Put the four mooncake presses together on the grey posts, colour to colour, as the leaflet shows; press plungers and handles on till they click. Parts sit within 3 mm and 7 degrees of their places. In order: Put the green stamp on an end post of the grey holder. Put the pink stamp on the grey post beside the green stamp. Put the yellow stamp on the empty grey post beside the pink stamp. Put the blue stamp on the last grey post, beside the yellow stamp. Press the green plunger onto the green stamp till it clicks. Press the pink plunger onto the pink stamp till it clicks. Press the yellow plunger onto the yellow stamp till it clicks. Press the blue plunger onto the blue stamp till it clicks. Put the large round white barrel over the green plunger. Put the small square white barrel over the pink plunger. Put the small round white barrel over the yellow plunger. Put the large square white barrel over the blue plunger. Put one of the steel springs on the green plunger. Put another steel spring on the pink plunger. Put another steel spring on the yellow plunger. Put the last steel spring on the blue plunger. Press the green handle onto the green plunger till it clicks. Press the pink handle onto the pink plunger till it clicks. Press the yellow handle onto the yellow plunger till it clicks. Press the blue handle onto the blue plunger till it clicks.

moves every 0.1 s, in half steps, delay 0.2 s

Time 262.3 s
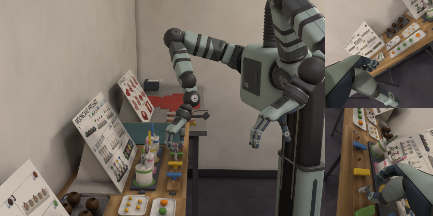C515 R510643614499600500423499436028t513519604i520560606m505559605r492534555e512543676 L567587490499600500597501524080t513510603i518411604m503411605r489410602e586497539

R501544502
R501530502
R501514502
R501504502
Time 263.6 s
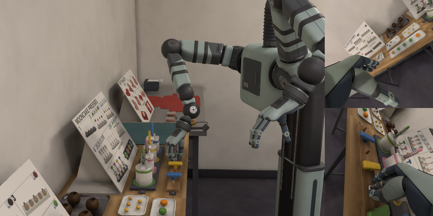C515 R510651614499600500423499436013t513525605i520550606m505552605r492534555e510551675 L567588490499600500597500524080t513510603i518411604m503411605r489410602e586497539

Rt500502499i500497499m500499499
Rt501507498i499496498m500498498r500500499
R501496502t501511497i498496497m500497498r500500497
R500482503t502510497i499499498m500498499
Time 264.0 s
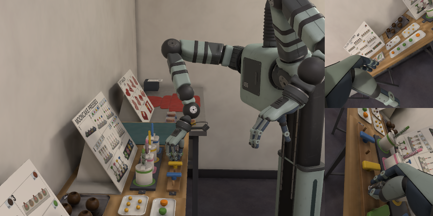C515 R510651614499600500423499436009t512525605i520546607m505549606r492534555e510551675 L567588490499600500597500524080t513510603i518411604m503411605r489410602e586497539

R497464503t502508498
R489440506t501506498i500497498r500500498
R479420509i499495499r500500498
R463410515r500500498e528430544
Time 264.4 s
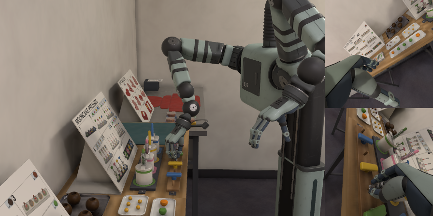C515 R509646614499600499423499436009t513527604i520548606m506549605r492534552e511545676 L567588490500600500597500524080t513510603i518411604m503411605r489410602e586497539

R453406518e534436555
R445408522i499496498r500501499
R442412521t501507499r500501499
R446428519i499496498r500501499
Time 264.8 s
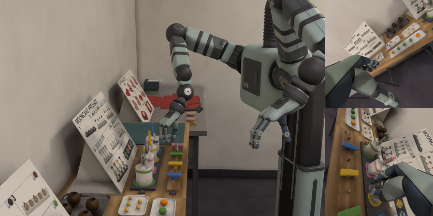C515 R501628617499600499423499436009t512527604i520547606m506549605r492534550e518531687 L567588490499600500597500524080t513510603i518411604m503411605r489410602e586497539

R450446518r500501499
R454474517t502507498m500497499
R461498516
R473516512t501508498r500500499
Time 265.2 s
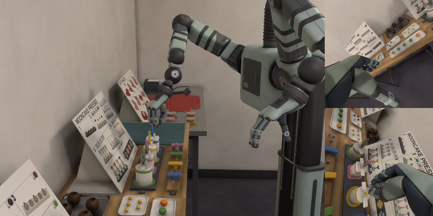C515 R490614621500600499423499436009t512527605i520547605m506549605r492536549e523526693 L567587490499600500597500524080t513510603i518411604m503411605r489410602e586497539

R485522507
R494516505i499495498m499496498
hold
hold
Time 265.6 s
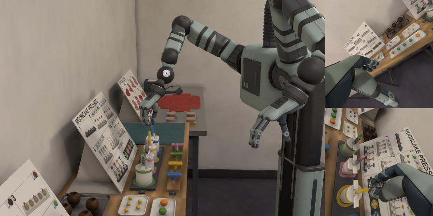C515 R485618623500600500423500436008t513527605i520547606m506549605r492536548e521529694 L567587490500600500597500524080t513510603i518411604m503411605r489410602e586497539

hold
hold
hold
R503500500
